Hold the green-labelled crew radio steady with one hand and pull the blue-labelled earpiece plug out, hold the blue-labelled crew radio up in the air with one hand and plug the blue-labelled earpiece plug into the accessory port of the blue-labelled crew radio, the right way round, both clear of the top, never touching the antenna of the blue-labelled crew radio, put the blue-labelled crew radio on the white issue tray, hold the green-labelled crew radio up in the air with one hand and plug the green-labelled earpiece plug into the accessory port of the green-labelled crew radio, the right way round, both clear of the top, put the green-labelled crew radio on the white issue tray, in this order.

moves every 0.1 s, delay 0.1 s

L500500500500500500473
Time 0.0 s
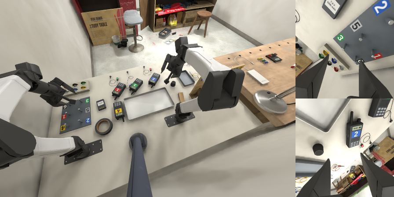C559 R533628372480588543408468524075 L389628324491593537444526421075

R494501501497500501500 L508501504499501499500
R485502502493499502500 L519502511498502497500
R472503504487499504500 L535504521497504494500
R460504505482500506500 L548506529495504491500
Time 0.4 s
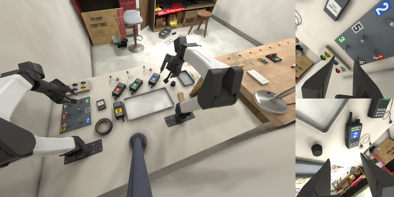C559 R531629373479589540408468523075 L392629326493593536442526423048

R450506504477501507500 L558507535493503490500
R444508503474503508500 L563507538492501489500
R439509502472505507500 L565507538492500490500
R436510502471507507500 L565507538492498490500
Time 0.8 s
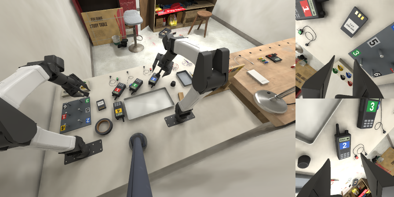C559 R517631377474594522409468527075 L409631338503595531438527426048

R435511502471508505500 L565507537492496491500
R435512502471509504500 L564507537492495491500
R439515501472510502500 L564507536493494491500
R445520500474510500500 L563507535493493492500
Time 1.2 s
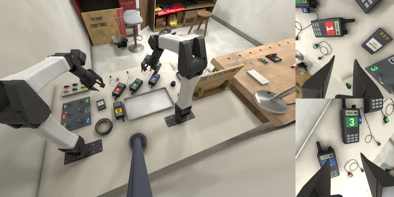C559 R497634381470595500412472537075 L428633350511596526438527426048

R456524497476509498500 L562509534493492492500
R468524495480507497500 L560512533493490493500
R481518494 L551516527492490494500
R490510494 L540518519492491495500
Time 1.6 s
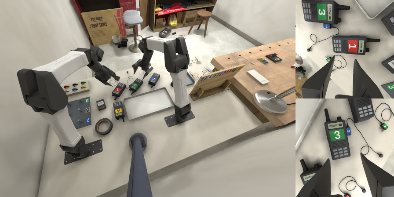C559 R484642382471594483414482547075 L447636362516596522443528423048

R496503496494503499500 L525516510493492497500
L513510503
L506505500
R499500498
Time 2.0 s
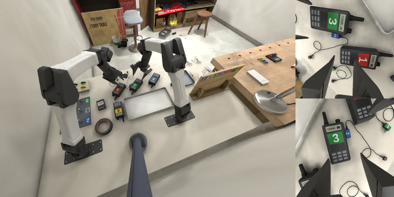C559 R482644381472593479415485550075 L455640366518597519448525418048

hold
hold
R506501499499499497500
R512502499500498494500
R512503501501498494500
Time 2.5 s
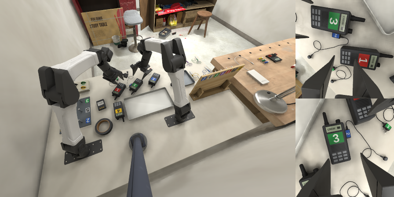C559 R483643381472593478415486550075 L455640366518597518449525418048

R509505502502498495500
R505508503503499498500
R501512504
R500517503
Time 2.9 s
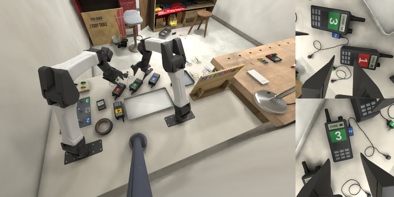C559 R485645381476595479414489549075 L455640366518597518449525418048

R499519504
R500522503
R500522503501500500500
R501520502
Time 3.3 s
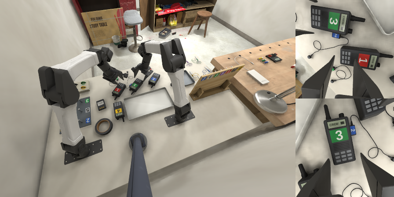C559 R485649380476595479414489549075 L455640366518597518449525418048

R500516502501499500500
hold
R500507503501499500500
hold
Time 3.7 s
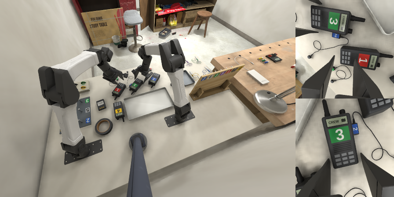C559 R485653380476595478414489549075 L455640366518597518449525418048

R501503502501500500460
R501503502501500500460
R501502502501500500460
R500502502501499499490
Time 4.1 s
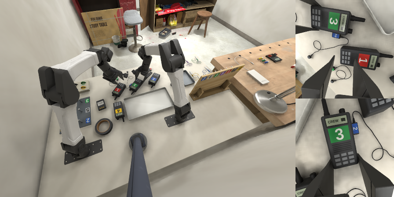C559 R485654381476595478414489549060 L455640366518597518449525418048

R501502502501499499490
R501502502501499499490
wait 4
R505500508501500500500 L504502502499499500504
R508498514 L508503507500499501500
R511499519500500500500 L513504513500498503500
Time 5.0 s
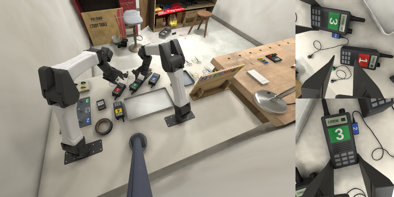C559 R485654381476595478414489549060 L455640366518597518449525418052

R512501519 L516506518501497504500
R513508516501498497500 L517507520501497506500
R514515514504497494500 L516509520501496507500
R515520514507496491500 L516509520501496507500
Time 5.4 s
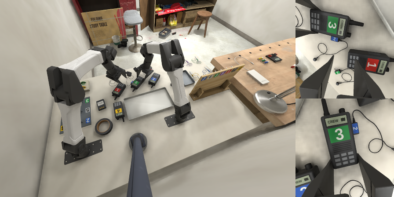C559 R488654387475595479415489551060 L460641372516596521449526418052

R518525518510496489500 L514510519501496507500
R518526518511496489500 L512509516501496507500
L508508511
L503507505499497505500
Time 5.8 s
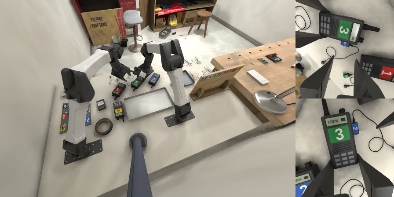C559 R488654388476595479414490551059 L466643379511596525449527419052

hold
hold
L497503497
hold
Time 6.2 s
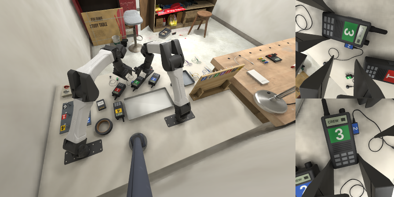C559 R489654388476595479415490551059 L468644381508596526449526418052

hold
L501503497
L504504495500499501500
L507509492
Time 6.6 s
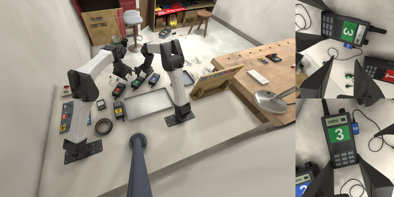C559 R489654388476595479415490551059 L467644381507597525449525418052

L509512494
L509515500503499500500
L509519505
L508518508
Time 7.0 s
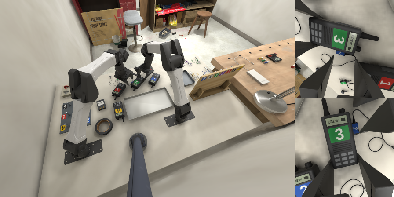C559 R489654388476595479415490551059 L469649376506597522448521417052

L508515509503499499492
L506510510
L504510507502500500500
R517524518510495489500 L503509507
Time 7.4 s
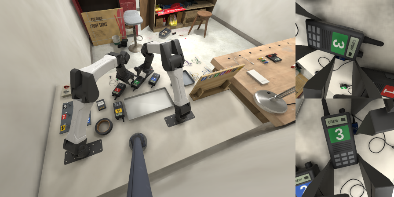C559 R489654388476595479415490551059 L471653377506597523448522418044

hold
hold
L502502505503500500508
L502497504
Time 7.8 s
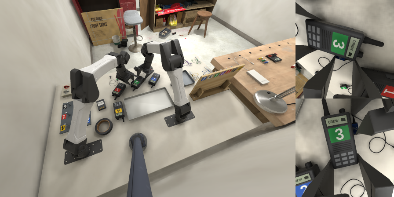C559 R489655388477595479415491552059 L471653377506597523448522418044

hold
L502498504
L502501504
L502504504501499500494
L502505505
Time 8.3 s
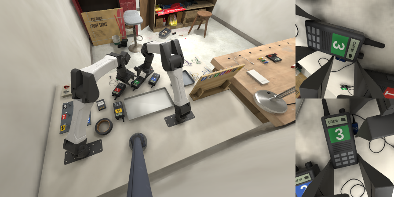C559 R489655388477595479415491552059 L471653378506597524448523418052

L502506505
hold
hold
hold
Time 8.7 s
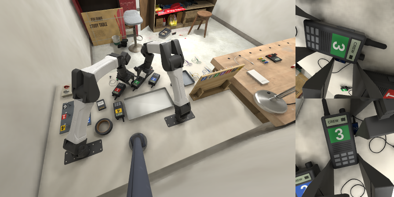C559 R489655388477595479415491552059 L471654378506597524448523418046

L503502503501500499500
L504502504
hold
L505501504
L504501503501500499500
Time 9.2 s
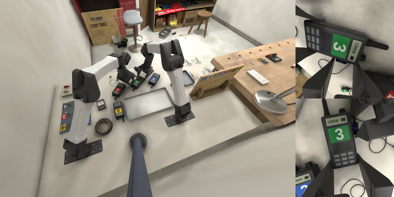C559 R489655388477595479415491552059 L472654378506597524448523418046

hold
hold
L502501503501500499460
L502501503501500499460
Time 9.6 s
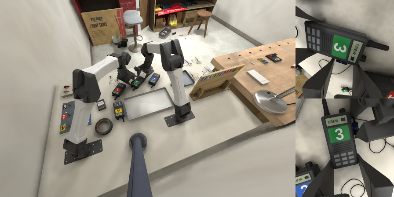C559 R489655388477595479415491552059 L472654378506597524448523418044

L502501502501500499464
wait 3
R519524516510493488500 L493501507502498502500
R523523513509492487500 L484500513504497505500
R525524510508491486500 L479500517506496508500
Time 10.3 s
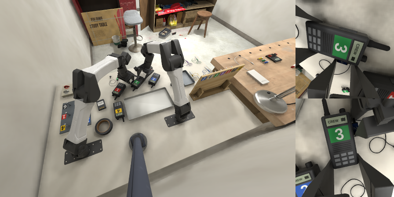C559 R489655388477595478415491552059 L471654379506597525448524418035

R528524508508490485500 L476499520508495509500
R530524505507489484500 L472499522509494511500
R533524503506488484500 L469499525510493512500
R534523501506488483500 L466500527509490513500
R535523501506487483500 L465500529508489514500
L465499529512492515500
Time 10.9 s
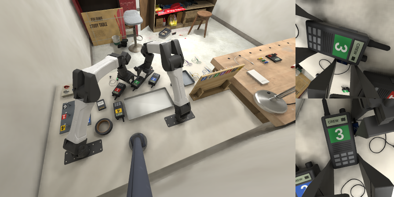C559 R489655387477595478415492552059 L470654380505597525449524417035

L466497528517495517500
L466497527516493519500
L466498527513490520500
L467500528511492515500
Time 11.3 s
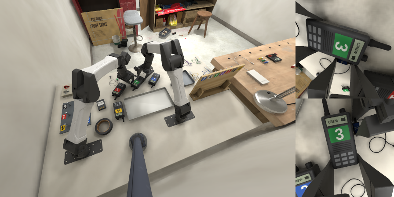C559 R489655387477595478415492552059 L469654380504596527449525418035

L468502529511496508500
L468502529508497508500
L469501528507497511500
L475499523510493513500
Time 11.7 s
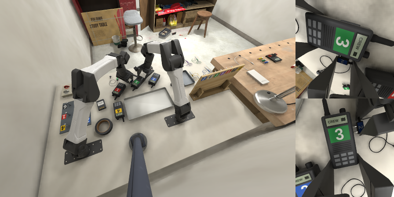C559 R489655387477595478415492552059 L465654383501596529450525417035

R534522503 L489498506510492510500
L492500499506494506500
L497496504504497502500
hold
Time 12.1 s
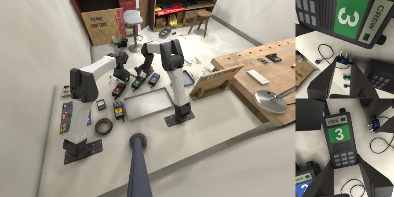C559 R490655386478595477414491549059 L461655385490593534451525416035

L501497507
L500502502499500500500
hold
hold
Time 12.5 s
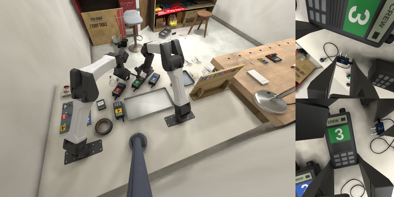C559 R490655386478595477413491549059 L461653388491593536452528417035

hold
R525517503504493486500
R517512502503495491500
R509507501501498495500
R503503499500500499511
R503502496498500499500
R505500494497500498500 L499501497
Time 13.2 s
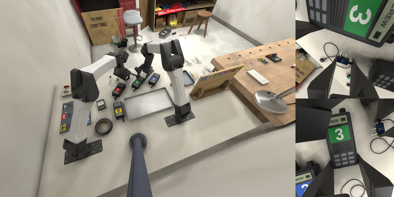C559 R489654387477595478413490549061 L461654388490593536452527417035

R503491494497499499500 L496494493
R504483494498498500500 L492486487
R506474497499495502500 L486474479
R511467499501493505505 L481464473499501500500
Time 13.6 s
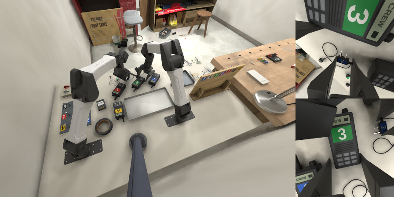C559 R490653386478595476413492549070 L460653387490593535452527417035

R521465503502491509500 L475462467
R532467506502490513500 L470463461497503501500
R543473509503490515500 L464466455496504501500
R550479512504491516500 L461468451496505501500
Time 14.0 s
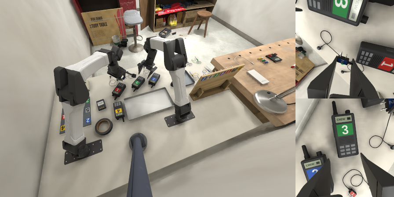C559 R495645388473594478412486545075 L454642378490593535452527416035

R553487514504493516500 L459470447497506500500
R552494515503495514500 L459471446
R544501512501497511500 L459471447500506499500
R531506508499498508500 L461473450501505499500
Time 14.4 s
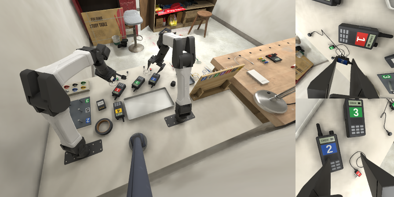C559 R511640394462590480413473542075 L441632364490594534451525416035

R517507503 L466477457502504499500
L473482465502504500500
R502501499 L484489477
L493494486
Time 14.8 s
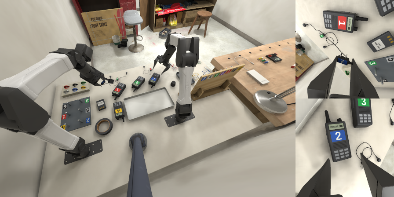C559 R519642396458588480415469542075 L429624350491593536450527418035

R499499499 L498498493500503500500
hold
R499499499500500501500
hold
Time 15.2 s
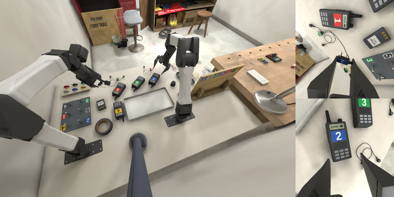C559 R520642396457588480415468541075 L427623348491592537449527419035

hold
hold
R498499500500500501500
hold
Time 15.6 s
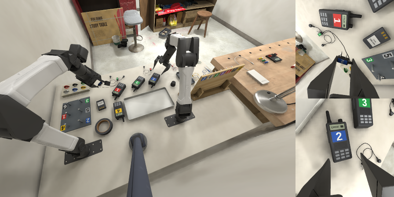C559 R520642396457588479415468541075 L427623347491592537448527419035

R498501501
R497506504501501501500
R496512506502502500500
R495518506
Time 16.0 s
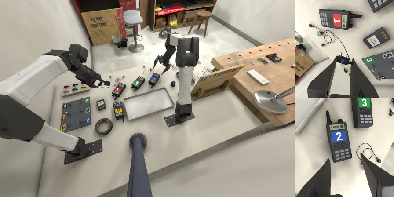C559 R520642396457588479415468541075 L427623347491592537448527419035

R496521506
R497522504501501500500
R498520503
R499516502500500500500
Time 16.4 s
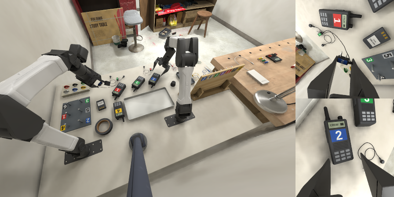C559 R519647396457588480415468542075 L427623347491592537448527419035

R500512502
hold
hold
hold
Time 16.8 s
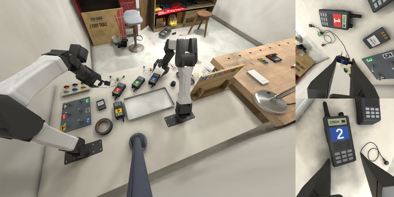C559 R519651396457588480415468542075 L427623347491592537448527419035

R500503501500500500460
R500503501500500500460
R500503501500500500460
R500502500500500500490
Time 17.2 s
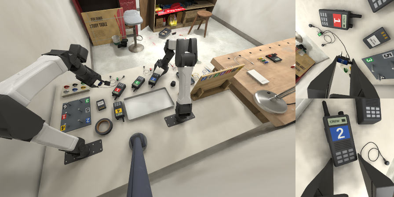C559 R519651397457588480415468542061 L427623347491592537448527419035

R500502500500500500490
R500502500500500500490
hold
hold
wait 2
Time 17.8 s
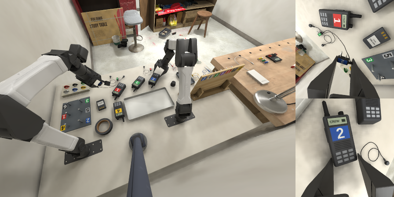C559 R519651397457588480415468542061 L427623347491592537448527419035

R497492499501502500500
R494482498503504500500
R490468495505507499500
R485459494507509499490
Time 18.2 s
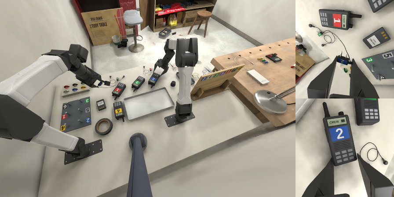C559 R518649396457588481415468542059 L427623347491592537448527419035

R476457489505511499490
R467463485502511499490
R459473478498511499500
R453482474495510498500
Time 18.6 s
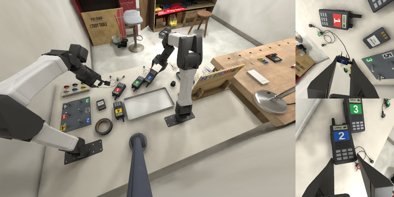C559 R512638392458590490417467545058 L427623347491592537448527419035

R447486472493510498500
R443489472493510498500 L501501500499502499500
R442490472493510499500 L503507505494506498500
R442490472494511499500 L505515512489510496500
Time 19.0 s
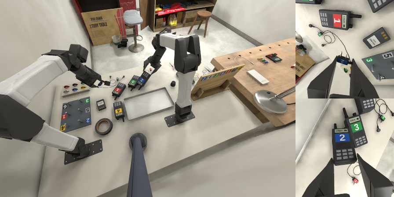C559 R498634382461591486418473549058 L427623347491593537448527419035

R442490472495510500500 L506522517484514495500
R441489474496511500500 L507524516482516494500
R439488474497511501500 L506518508485514495500
R438488474497511501500 L505511499
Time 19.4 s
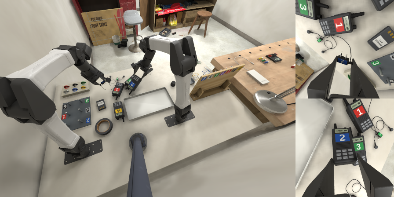C559 R479633370464592483419478555058 L428629356499597525440519422035

R439488473497511502500
R441488473496511502500
R448490477
R456492484497509502500
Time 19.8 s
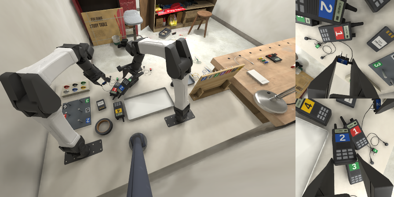C559 R465630361463591482422480559058 L429630355501598520437517424035

R471495492
R483497498
hold
hold
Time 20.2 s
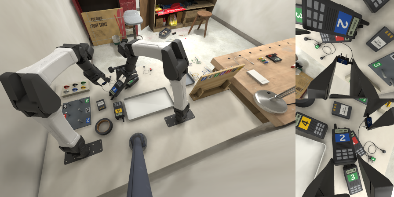C559 R457629357463591482425481563058 L429630354502598520437516424035

hold
R495497502
hold
hold
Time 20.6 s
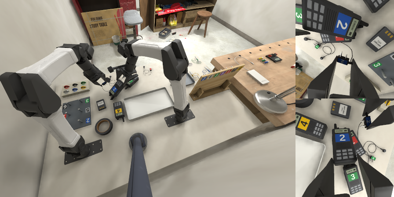C559 R457629357463591483425482564058 L429630354502598520437516424035

hold
hold
L502503501502502497500
L503505503505503494500
